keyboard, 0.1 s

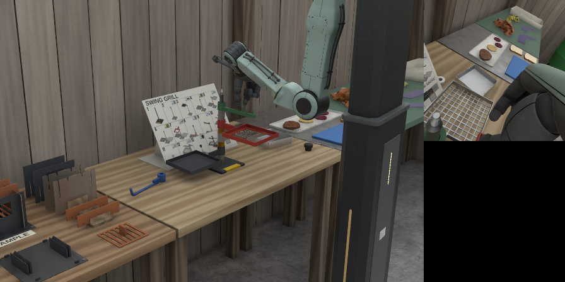R 121 613 2221, -14 98 14, 66 -2 75, 13, tips 20 35 149, 21 78 150, 8 54 86, -13 49 78. Base. Camera 887, 0 33 94, 100 0 0

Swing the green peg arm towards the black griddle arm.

> f5 s2 e1 x1
